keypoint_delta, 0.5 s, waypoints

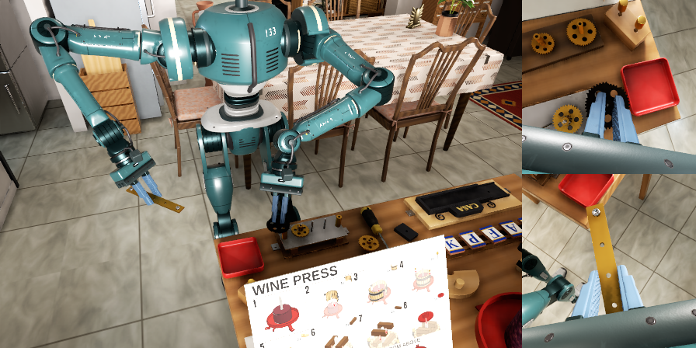R -312 669 759, 45 86 -24, -48 1 -88, 24. L 40 689 694, -10 87 -49, -98 0 21, 11. Base. Camera 816, -1 61 79, 100 1 0

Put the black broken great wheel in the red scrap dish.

R500499499489501482512501522 L413510463491499507468499505 B500500500
